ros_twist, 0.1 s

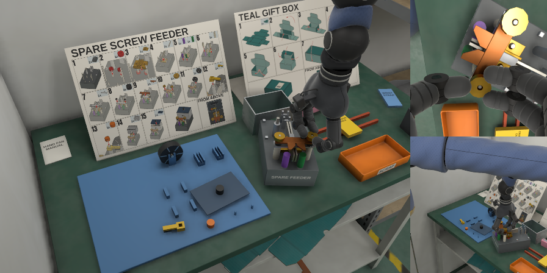R 542 -419 134, 5 0 -100, 92 -38 5, 13, tips 0 -20 158, 15 15 160, -15 16 159. Base. Camera 268 198 734, 52 -51 -69, -69 -72 0

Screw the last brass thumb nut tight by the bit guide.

twist: {linear: {x: 0.000, y: 0.000, z: 0.000}, angular: {x: 0.00, y: 0.00, z: 0.00}}
gripper: {position: 0.000}
thumb: {thumb_x: 0.000, thumb_y: 0.000, thumb_z: 0.000}
index: {index_x: 0.000, index_y: 0.000, index_z: 0.000}
middle: {middle_x: 0.000, middle_y: 0.000, middle_z: 0.000}
cmd_vel: {linear: {x: 0.000, y: 0.000}, angular: {z: 0.00}}
